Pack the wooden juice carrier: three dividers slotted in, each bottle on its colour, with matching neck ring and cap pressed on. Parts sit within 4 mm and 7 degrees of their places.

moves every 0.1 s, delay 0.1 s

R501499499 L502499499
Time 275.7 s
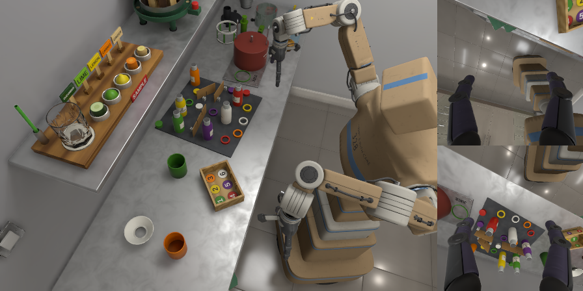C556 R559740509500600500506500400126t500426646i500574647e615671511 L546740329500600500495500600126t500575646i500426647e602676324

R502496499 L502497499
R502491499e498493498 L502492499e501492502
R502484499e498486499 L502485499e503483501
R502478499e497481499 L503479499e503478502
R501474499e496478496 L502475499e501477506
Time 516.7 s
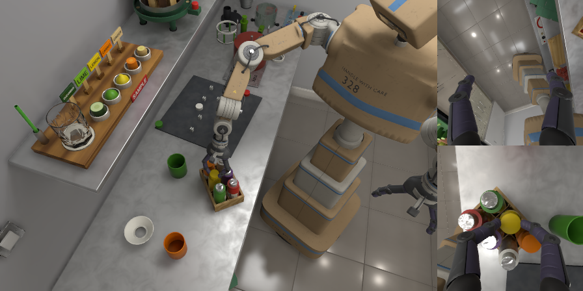C556 R493777403486594468408499540031t500477645i500525646e525686470 L617694327500600500428500569126t500575646i500426647e660629364

R502502500
R502506500t500519493i500472489
R502504501t500507498i500490497
Rt500499500i500501500
Rt500497500i500503500
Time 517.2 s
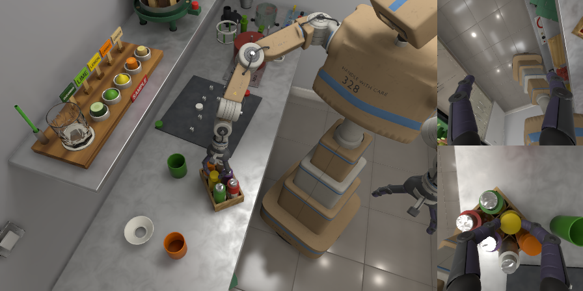C556 R493779402485594468408499540034t500476645i500526646e526687469 L617694327500600500428500569126t500575646i500426647e660630364

Rt500497500
hold
R501497501t500496500i500503500
R502491502t500495500
R502484504500501500500t500496501
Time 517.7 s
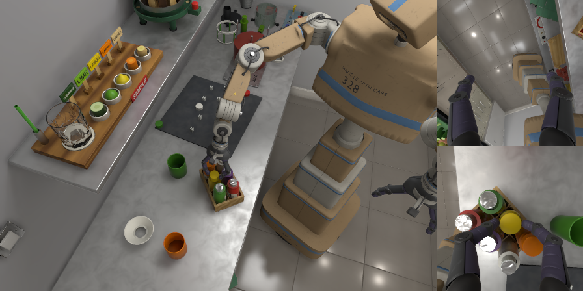C556 R492779402486594468408499540041t500472645i500529646e526687469 L617694327500600500428500569126t500575646i500426647e660630364

R504482513500505500500
R506483525499510501500t500499501
R507489536498514501500
R508496543497517501500
R509501545497518501500
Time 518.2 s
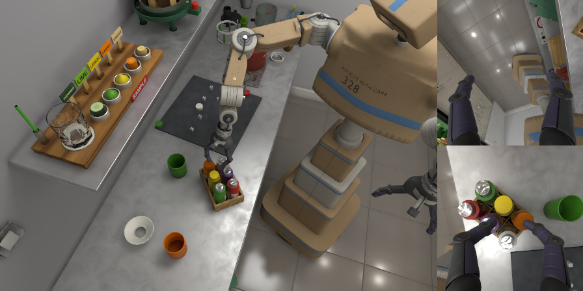C556 R494772414479593469417499555046t500468646i500531646e521681482 L617694327500600500428500569126t500575646i500426647e660630364

R510504547498519502500
R509505545498519502500i500501501
R509506544498519502500
R509507545499519502500
R509508545499519502500
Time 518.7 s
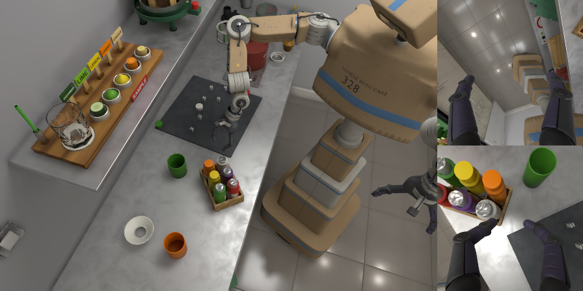C556 R498775439465590475441500581047t500468646i500532647e518683503 L617694327500600500428500569126t500575646i500426647e660630364

R509509545499519502500
R509509546499519503500
R509510545499519503500
R509510545500520503500
R509510544500519503500e502505508
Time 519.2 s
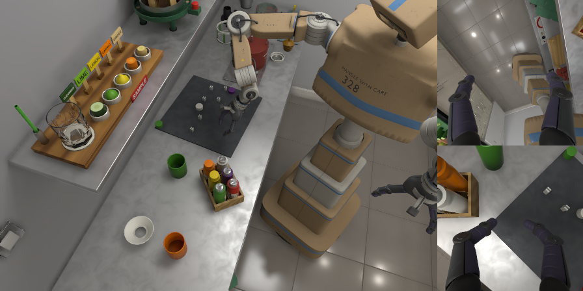C556 R502781464454588487474500597047t500468646i500532647e519687516 L617694327500600500428500569126t500575646i500426647e660630364

R509510545500519503500
R508510545500520503500
R508510544500519503500
R508510544501519503500
R508511545501519503500
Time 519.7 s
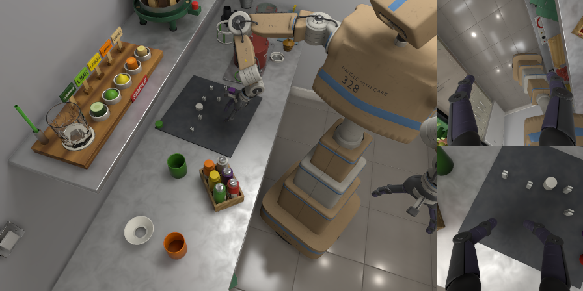C556 R506787489448585505510500600047t500468646i500532647e521691523 L617694327500600500428500569126t500575646i500426647e660630364

R508510544501519503500
R508510544501519503500
R508511545502520503500
R508511544502520503500
R507510544502519503500
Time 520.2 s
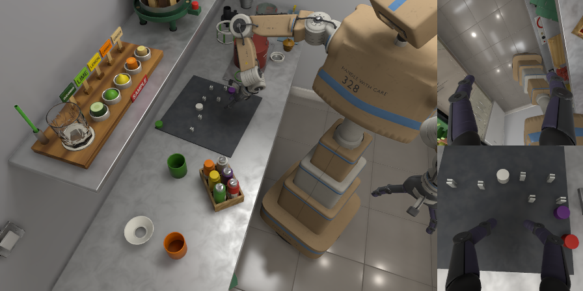C556 R510793514449582526545500589047t500468646i500532647e524695527 L617694327500600500428500569126t500575646i500426647e660630364

R507510545502519503500
R508510546502519503500
R508510545502519502500
R507510542502519502500
R506508538502517502500
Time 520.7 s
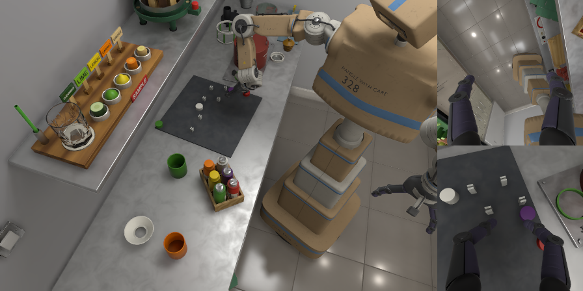C556 R514800541459578547576500566047t500468646i500532647e527698533 L617694327500600500428500569126t500575646i500426647e660630364

R505506529501512501500
R504503518501508500500
R503500509
hold
hold
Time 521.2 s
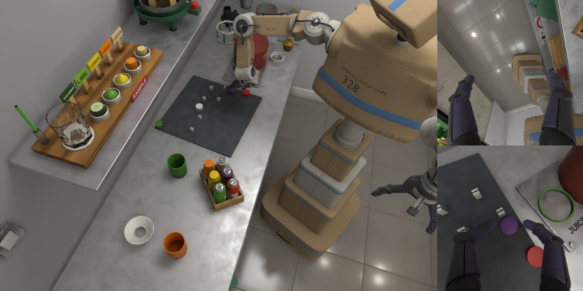C556 R515802551465577554584500555047t500468646i500532647e528698535 L617694327500600500428500569126t500575646i500426647e660630364

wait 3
R501499499
hold
R501499499
hold
R501498500
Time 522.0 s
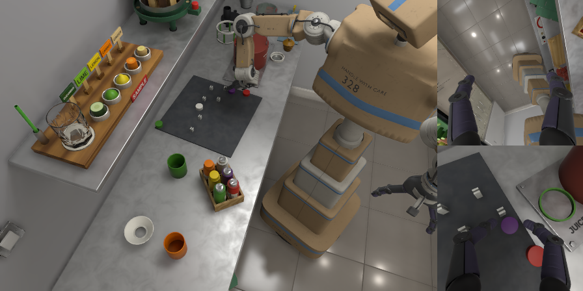C556 R515803550465577554584500555047t500468646i500532647e528699534 L617694327500600500428500569126t500575646i500426647e660630364

hold
R501502500
R501510500
R501514500
R501513500e502512495
R501508500500500501500e503509499
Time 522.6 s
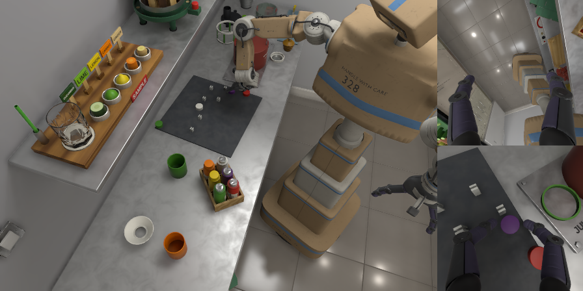C556 R515808550465577554584500555047t500468646i500532647e528703532 L617694327500600500428500569126t500575646i500426647e660630364

hold
R502499500
hold
hold
Rt500506500i500494500
hold
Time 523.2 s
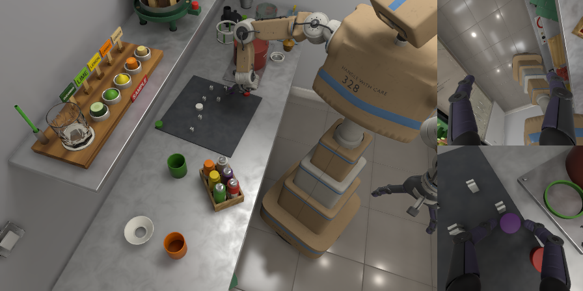C556 R515809550465576554584500555047t500468646i500532647e528704532 L617694327500600500428500569126t500575646i500426647e660630364

Rt500506500i500494500
Rt500506500i500494500
Rt500501500i500499500
Rt500510497i500485496
Rt500519493i500472489
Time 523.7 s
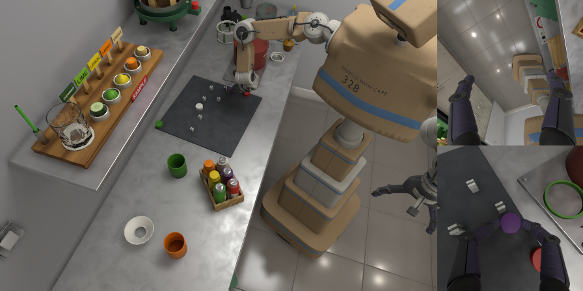C556 R515809550465576554584500555034t500475646i500526647e528704532 L617694327500600500428500569126t500575646i500426647e660630364

Rt500525489i500463482
R501498500i500464483
R501493500t500526489i500464483
R501487500
R501479499
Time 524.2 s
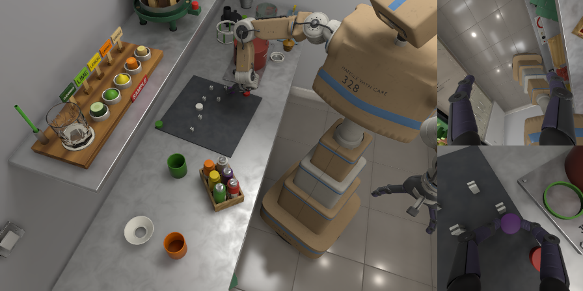C556 R515808550465576554584500555031t500477646i500525646e528703533 L617694327500600500428500569126t500575646i500426647e660630364

R501473497
R500476485500499500500
R500481471500497500500
R498485458501496500500
R498487450501495500500e484509454
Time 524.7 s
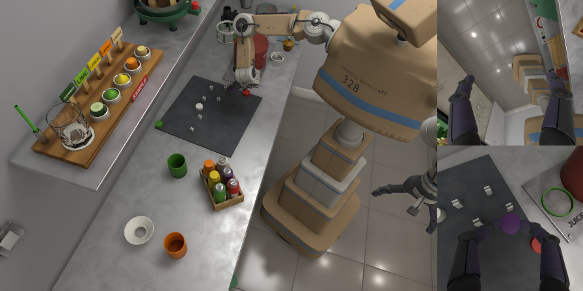C556 R514797541463577552582500557031t500477646i500525646e528698534 L617694327500600500428500569126t500575646i500426647e660630363

R498487446500493500500e480497437
R496486445500492501500e482489428
R496485449501492501500e490487433
R497485449501491500500e497486438
R498486449501491500500e502484441
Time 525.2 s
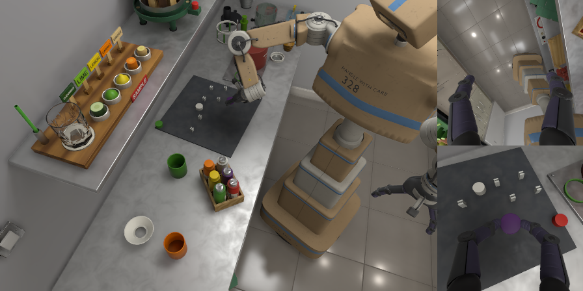C556 R512790510455577546572500570031t500477646i500525646e519695497 L617694327500600500428500569126t500575646i500426647e660630364

R498486447501491500500e507484443
R498486447500490500500e510484451
R498487448500490500500e512482456
R497486448500490500500e514483461
R498486448500490500500
